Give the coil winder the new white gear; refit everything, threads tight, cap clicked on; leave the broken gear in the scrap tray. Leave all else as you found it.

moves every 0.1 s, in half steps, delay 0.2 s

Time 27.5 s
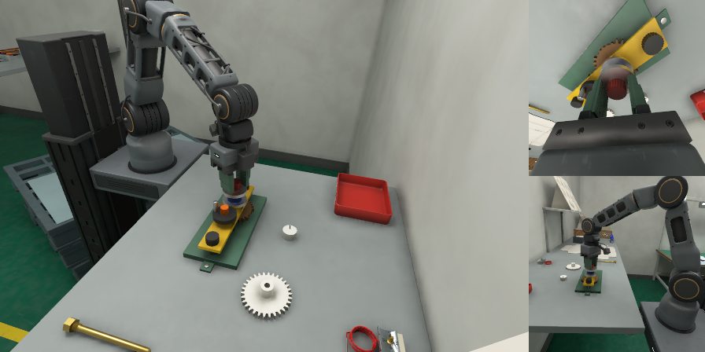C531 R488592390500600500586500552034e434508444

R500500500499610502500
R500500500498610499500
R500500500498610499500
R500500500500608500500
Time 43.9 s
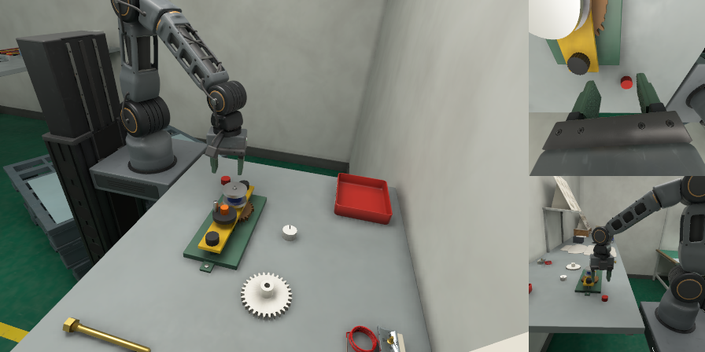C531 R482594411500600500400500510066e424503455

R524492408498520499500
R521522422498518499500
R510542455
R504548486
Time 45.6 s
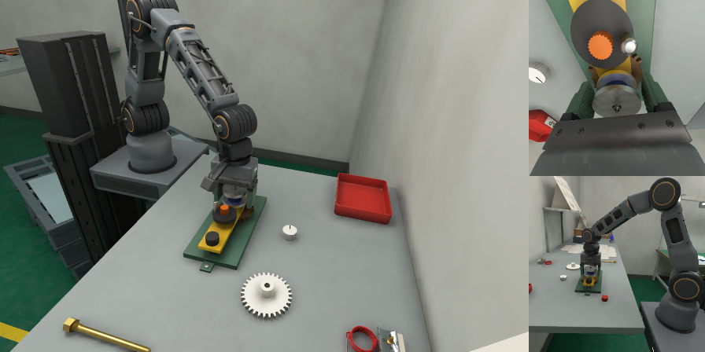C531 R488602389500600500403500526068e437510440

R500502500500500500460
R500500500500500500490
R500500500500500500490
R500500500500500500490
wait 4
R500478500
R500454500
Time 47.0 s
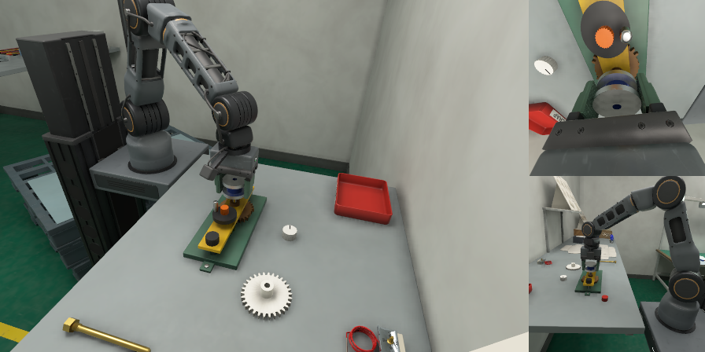C531 R488591389501600500403501526057e433507444

R557508517499532502500
R559526518500536500500
R561536519500538500500
R561540519500538500500
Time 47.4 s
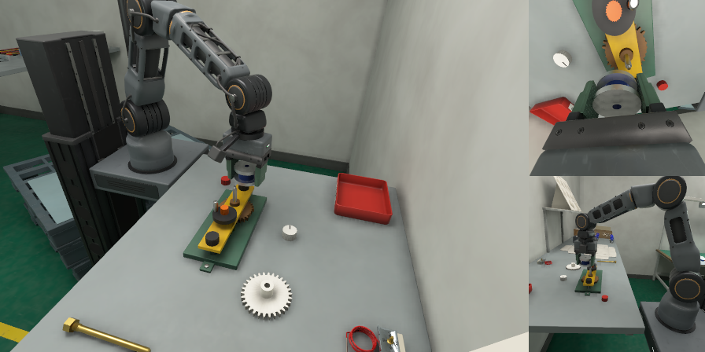C531 R498589392500600500411500545057e439510443

R561542519500536500500
R559542518499536497500
R559542518499538497500
R559544518500536500500
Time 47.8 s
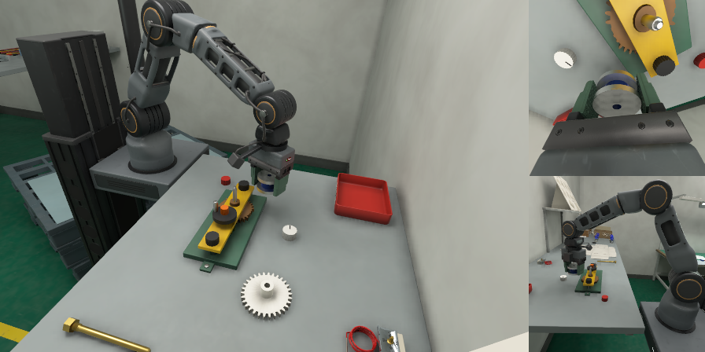C531 R511598397499600500427500569057e449515440

R551552516500530500500
R540558512500524500500
R519548507501514498500
R505534503
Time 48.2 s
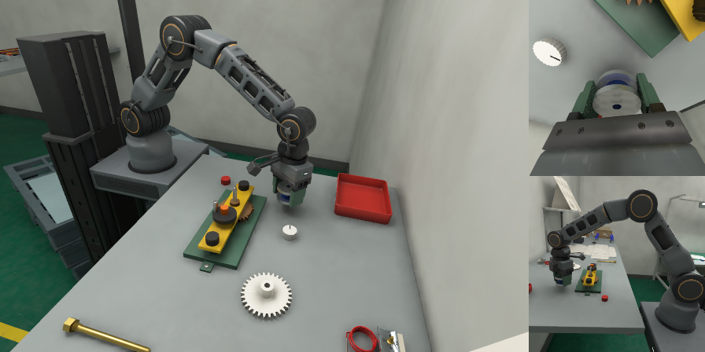C531 R523609400499600500447500585057e459523438

R500516500
hold
R500504500
hold
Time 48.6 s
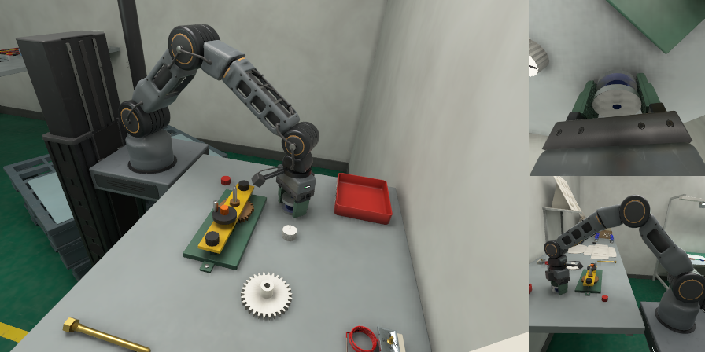C531 R525615401500600500450500587057e461525437

hold
R500502500
R500502500499500502511
hold
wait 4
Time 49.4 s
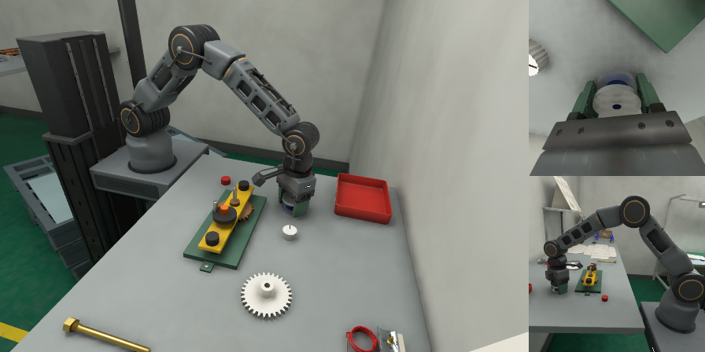C531 R525615401500600500451500587061e461525437

R498498499
hold
hold
hold
R500464500
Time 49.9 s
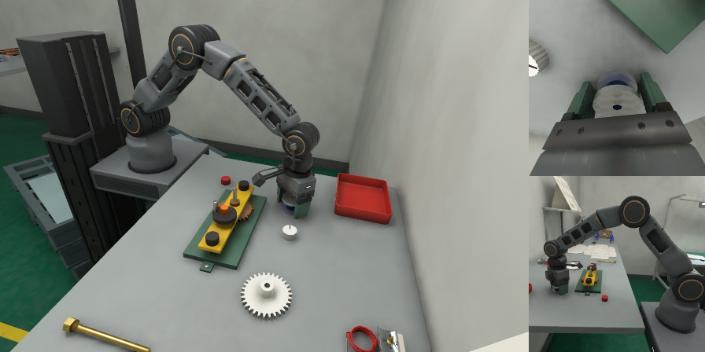C531 R525615401500600500451500587068e461525437

R497428498500502500464
R479420485501512498500
R457434470500524500500
R443450459500532500500
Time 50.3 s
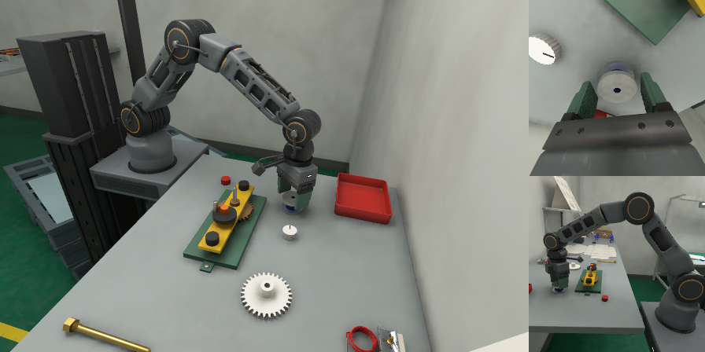C531 R523603399500600500454500589067e456520439

R435464457500534500500
R433472456500536500500
R433474456500538500500
R431474455499538502500
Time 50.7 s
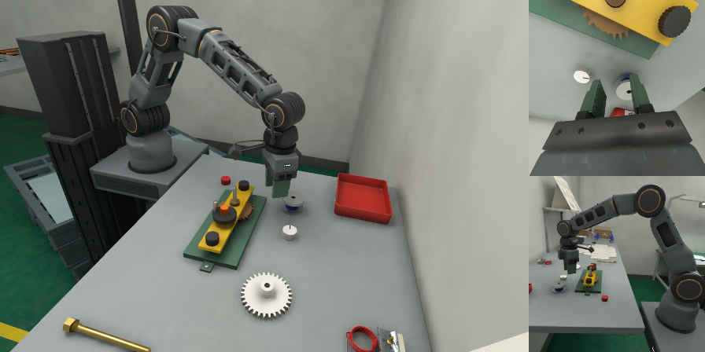C531 R509594390501600500478500598032e447515438

R432474453499536502500
R434478454500536500500
R435486457500536500500
R440506460499532502500
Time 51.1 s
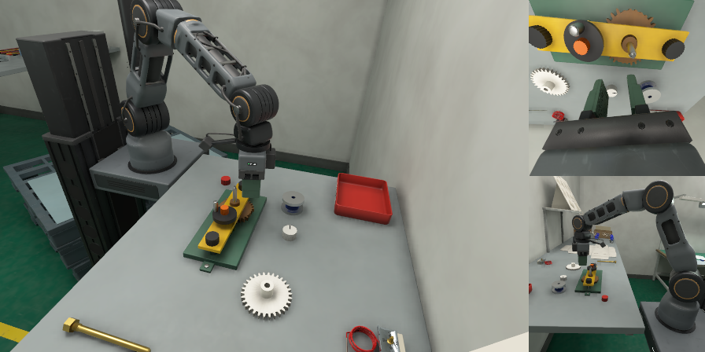C531 R494589380501600500507500600032e439511437

R450526466499526502500
R472534481500516500500
R491532495
R500526500
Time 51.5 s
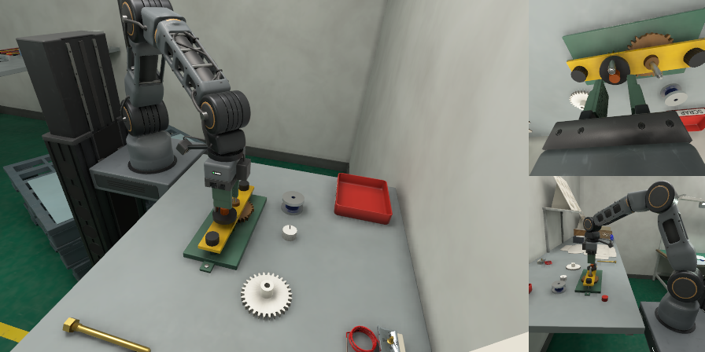C531 R484593373500600500526500597032e436511435

R500522500
R500512500
hold
hold
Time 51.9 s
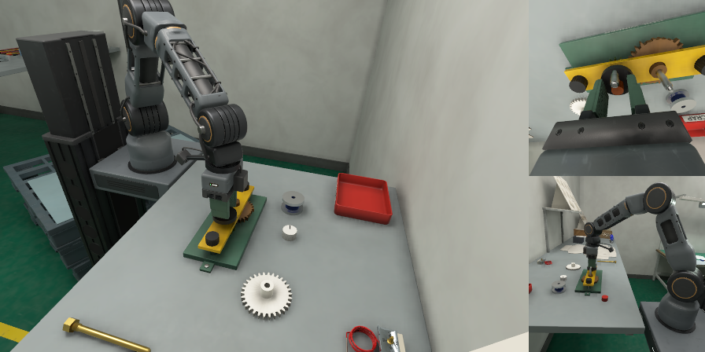C531 R484597373500600500526500597032e437512434

R500500500
hold
R499504502
R501506503500500500468
R502504501
hold
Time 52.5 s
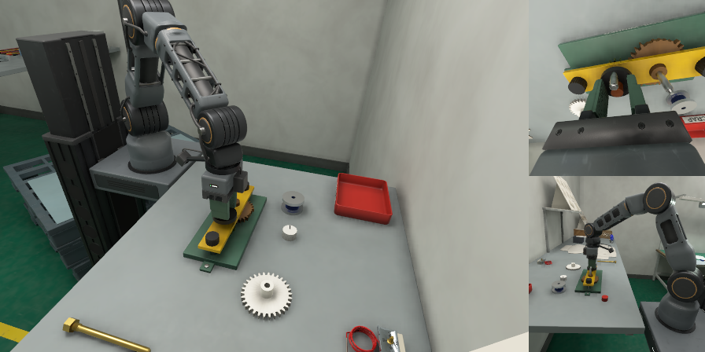C531 R484598374500600500526500597032e437512434

hold
hold
hold
hold
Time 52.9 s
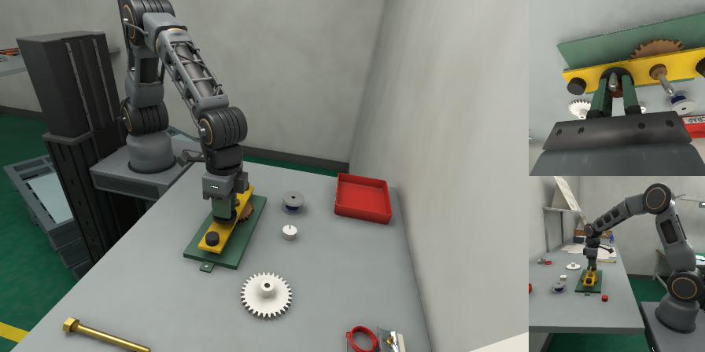C531 R484598373500600500526500597017e437512433

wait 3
R500494500
R500488500
R500482500
R500476500
R499482502
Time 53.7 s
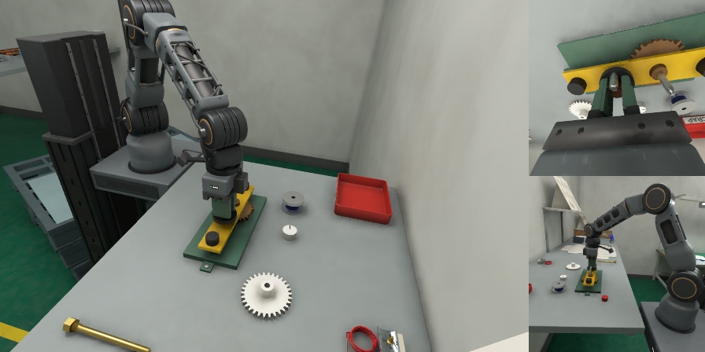C531 R484598373500600500526500597017e437512433

R500492500
R500494500
hold
hold
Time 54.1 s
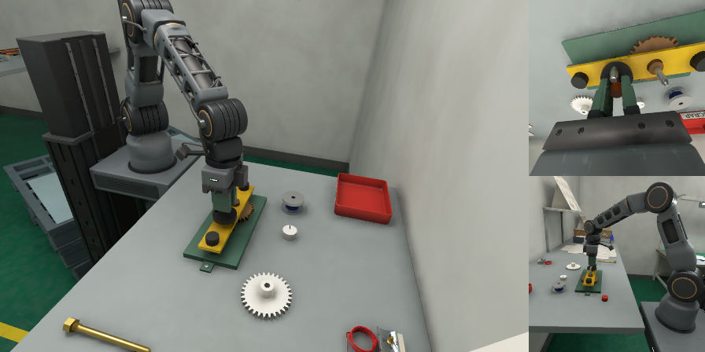C531 R484594373500600500526500597017e436511435

hold
R499476495
R497458482
R494480448
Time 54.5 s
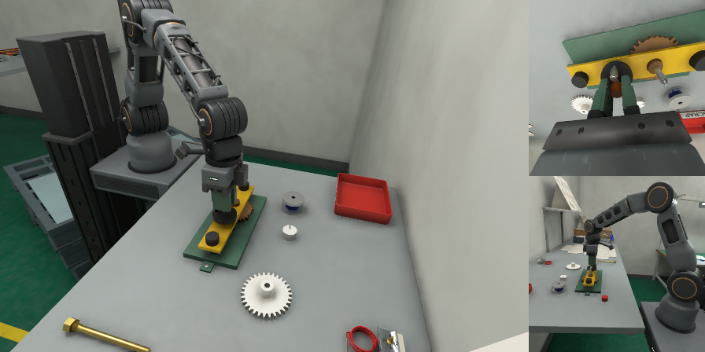C531 R484592373500600500526500597017e436511435

R491518413
R488542398
R486550401
R486558409
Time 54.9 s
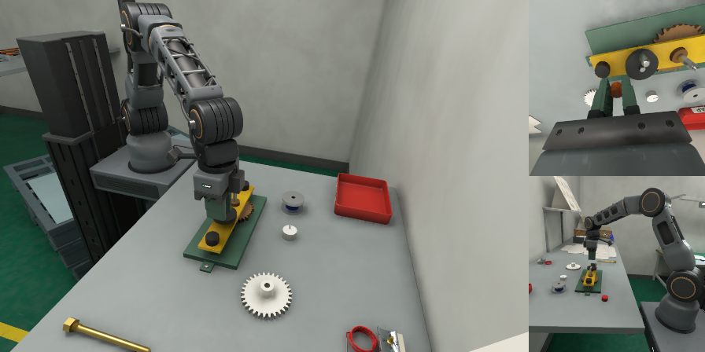C531 R482593357500600500526500597017e438518424

R490566415
R492570430
R494570448
R498556471
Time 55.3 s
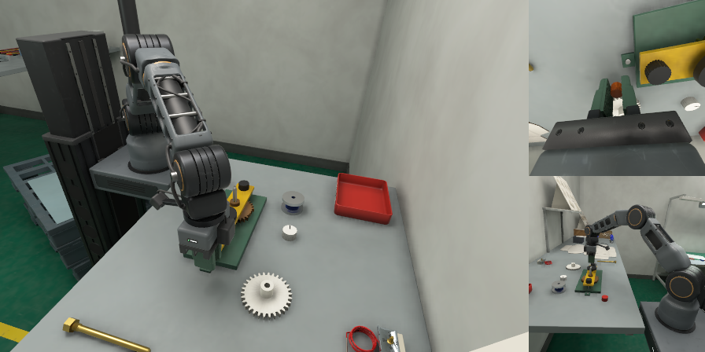C531 R479606339500600500526500597017e442532410

R499540490
R500520500
hold
hold
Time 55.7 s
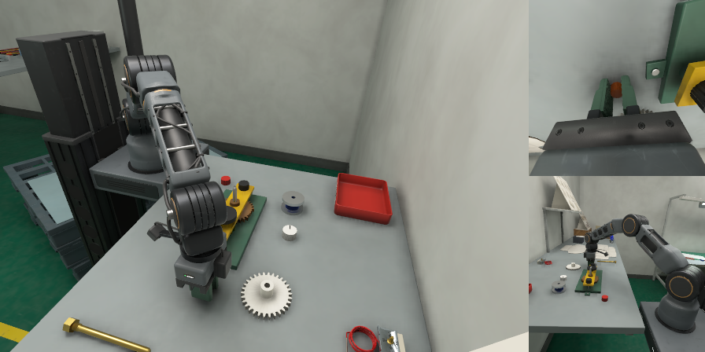C531 R479615335500600499526500597017e443537406

R499504502
R499502502502500501511
hold
hold
hold
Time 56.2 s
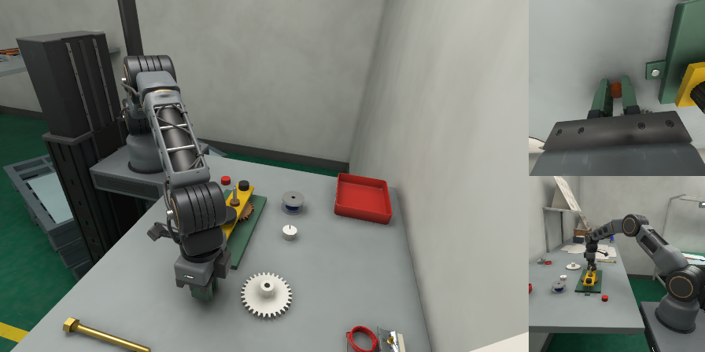C531 R479615335500600500526500597017e443537406

R500500500
hold
hold
hold
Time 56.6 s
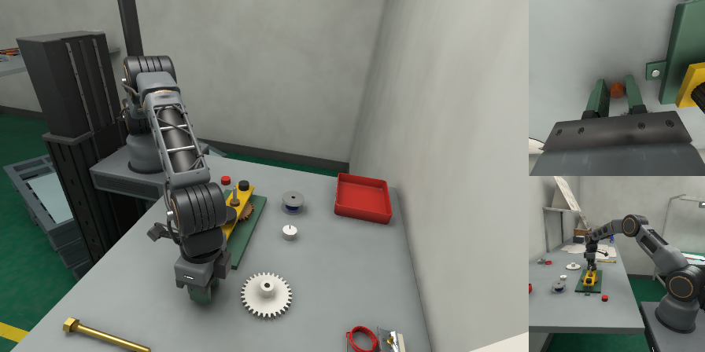C531 R479615335500600500526500597028e443538406

R500478500
R501454503500500500540
R503432511
R504424525
R507430548
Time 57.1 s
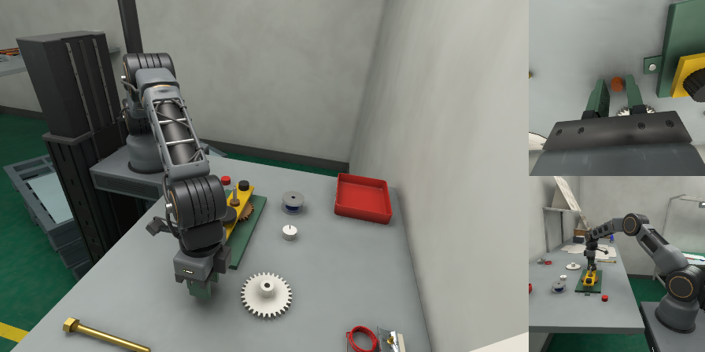C531 R479608335500600500526500597028e442534408

R509444568
R511456581
R510464585
R513470589
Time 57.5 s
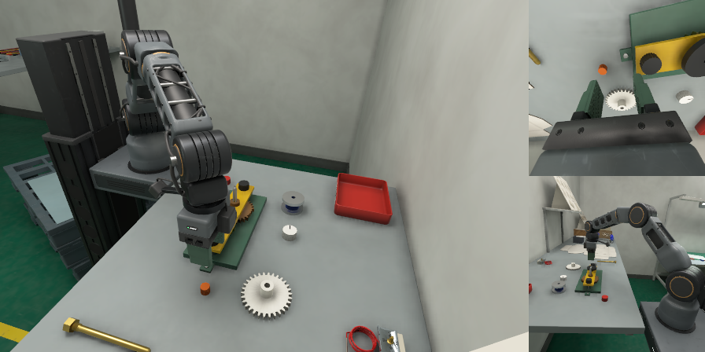C531 R480594347500600500526500597057e439522420

R513478589
R511500581
R509524568
R504540540
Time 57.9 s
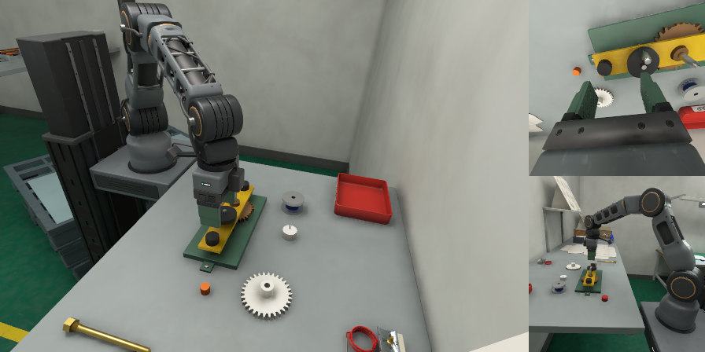C531 R483588366500600500526500597068e436512433

R501546514500500500500
R500542500
R500530500
R500514500
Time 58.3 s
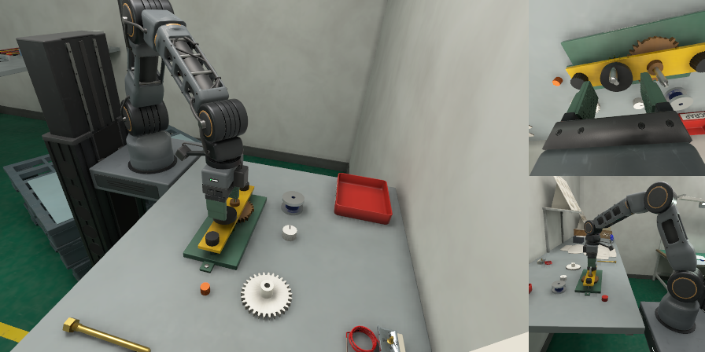C531 R484596374500600500526500597068e436512434

hold
hold
R500500500
R500502500
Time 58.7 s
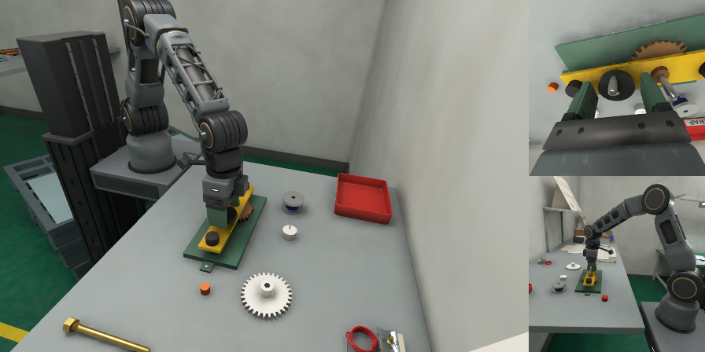C531 R484600374500600500526500597068e437513433

R500506500
R501508498
hold
hold
R500500500500500500460
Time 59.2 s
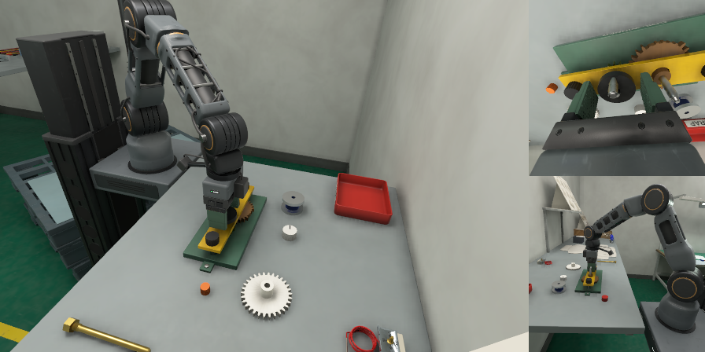C531 R484601373500600500526500597068e438513432

R500500500500500500460
R500500500500500500460
R500500500500500500460
R500500500500500500460
R500500500500500500490
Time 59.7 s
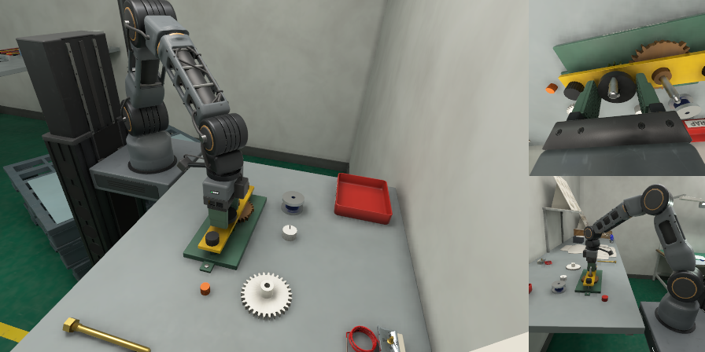C531 R484601373500600500526500597053e438513432

R500500500500500500490
R500500500500500500490
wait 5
R500470500
R496446495500502500500
R478454473500512500500
R460480449500524500500
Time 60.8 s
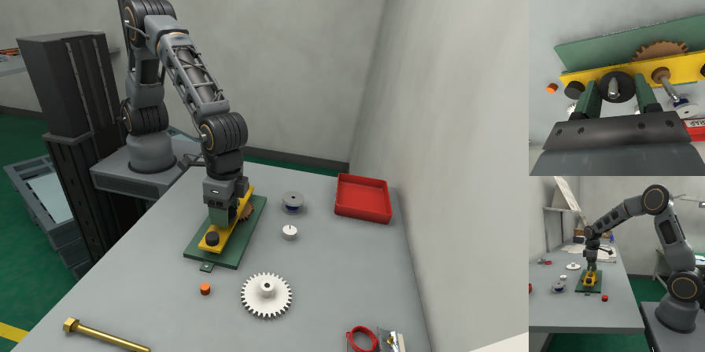C531 R484597373500600500526500596053e436512434

R451502434500532500500
R446514431500534500500
R444524430500534500500
R444530430500536500500
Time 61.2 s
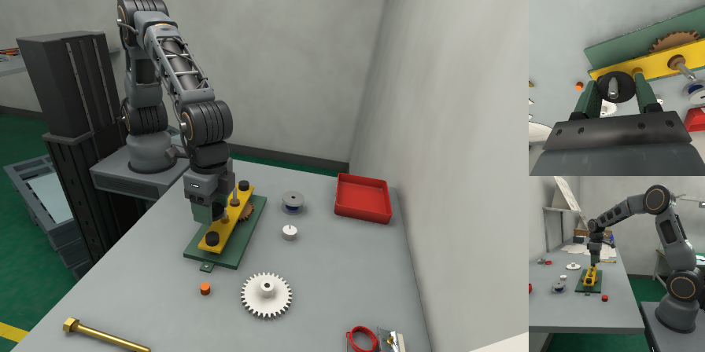C531 R476593364500600500541500591053e434513430

R447544432499534502500
R452558439497530501500
R463564453498524499500
R474562469500516500500
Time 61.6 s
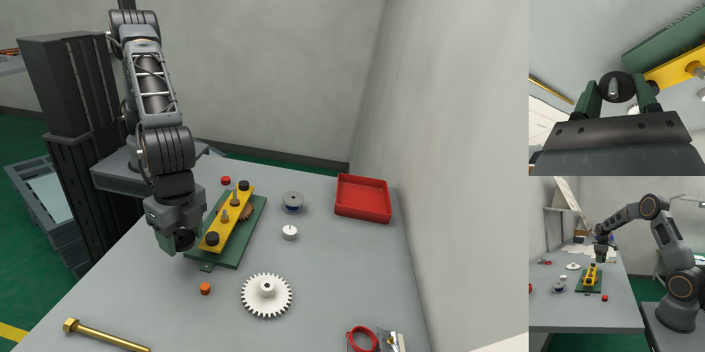C531 R463602347500600501566500575053e432521417

R489550484
R498534496
R499516502
hold
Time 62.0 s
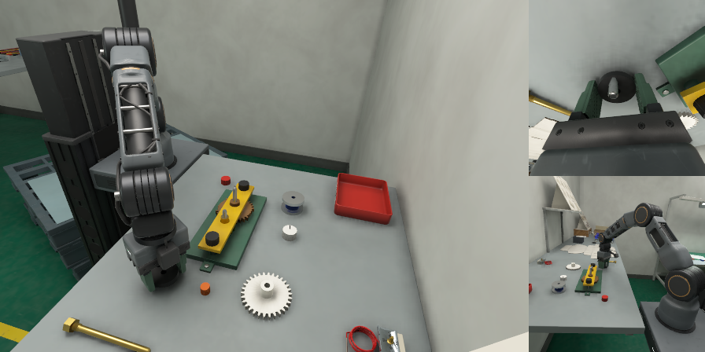C531 R458614341500600501573500568053e433526411

R500502500
hold
R500502500500500500511
hold
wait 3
